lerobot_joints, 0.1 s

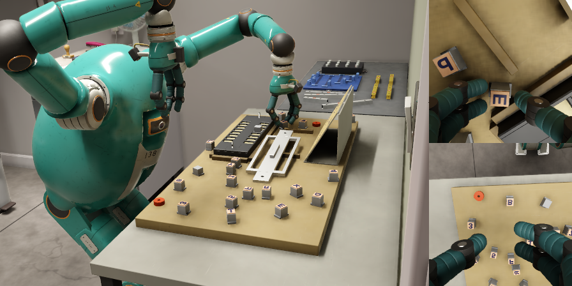R joints 28 127 34 117 136 -98 -41, 336 -283 238, 0 0 -100, 0 100 0, 27, tips 0 -23 145, 12 22 147, -12 22 147. L joints 125 79 -91 113 -76 81 -72, 479 220 53, 1 0 -100, -66 -75 -1, 26, tips 0 23 146, 12 -21 147, -12 -21 147. Torso joints 376. Base. Camera 806 -1202 539, -34 87 -36, 94 35 -6
{"right_j1.pos": 27.9, "right_j2.pos": 127.2, "right_j3.pos": 33.7, "right_j4.pos": 116.5, "right_j5.pos": 136.4, "right_j6.pos": -98.2, "right_j7.pos": -40.9, "right_grip.pos": 22, "right_thumb_x.pos": 0.0, "right_thumb_y.pos": -22.7, "right_thumb_z.pos": 145.5, "right_index_x.pos": 11.5, "right_index_y.pos": 21.7, "right_index_z.pos": 146.8, "right_middle_x.pos": -11.5, "right_middle_y.pos": 21.7, "right_middle_z.pos": 146.8, "left_j1.pos": 125.1, "left_j2.pos": 78.8, "left_j3.pos": -90.5, "left_j4.pos": 113.2, "left_j5.pos": -76.0, "left_j6.pos": 81.4, "left_j7.pos": -71.7, "left_grip.pos": 21, "left_thumb_x.pos": 0.0, "left_thumb_y.pos": 22.5, "left_thumb_z.pos": 145.6, "left_index_x.pos": 11.5, "left_index_y.pos": -20.9, "left_index_z.pos": 146.5, "left_middle_x.pos": -11.5, "left_middle_y.pos": -20.9, "left_middle_z.pos": 146.5, "t1.pos": 376.2, "forward.pos": 0.0, "left.pos": 0.0, "turn_left.pos": 0.0}

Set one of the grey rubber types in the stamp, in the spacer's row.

{"right_j1.pos": 27.9, "right_j2.pos": 127.2, "right_j3.pos": 33.7, "right_j4.pos": 116.5, "right_j5.pos": 136.4, "right_j6.pos": -98.2, "right_j7.pos": -40.9, "right_grip.pos": 22, "right_thumb_x.pos": 0.0, "right_thumb_y.pos": -22.9, "right_thumb_z.pos": 145.5, "right_index_x.pos": 11.5, "right_index_y.pos": 21.6, "right_index_z.pos": 146.8, "right_middle_x.pos": -11.5, "right_middle_y.pos": 21.6, "right_middle_z.pos": 146.8, "left_j1.pos": 125.1, "left_j2.pos": 78.8, "left_j3.pos": -90.5, "left_j4.pos": 113.2, "left_j5.pos": -76.0, "left_j6.pos": 81.3, "left_j7.pos": -71.7, "left_grip.pos": 16, "left_thumb_x.pos": 0.0, "left_thumb_y.pos": 19.0, "left_thumb_z.pos": 145.1, "left_index_x.pos": 11.5, "left_index_y.pos": -17.9, "left_index_z.pos": 146.0, "left_middle_x.pos": -11.5, "left_middle_y.pos": -17.9, "left_middle_z.pos": 146.0, "t1.pos": 376.2, "forward.pos": -0.1, "left.pos": 0.1, "turn_left.pos": 0.0}
